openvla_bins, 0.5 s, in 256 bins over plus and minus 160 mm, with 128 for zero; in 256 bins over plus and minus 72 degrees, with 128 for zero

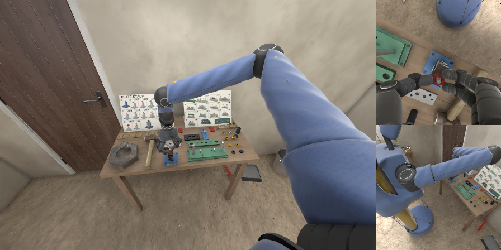R -110 154 777, -1 79 61, -87 29 -40, 17, tips 0 -22 159, 15 17 160, -15 18 160. Base. Head -14 38. Camera 1499, 0 -78 -62

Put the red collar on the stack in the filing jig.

128 129 129 128 128 128 3 128 129 127 128 128 128 128 128 128 128 128 128 128 128
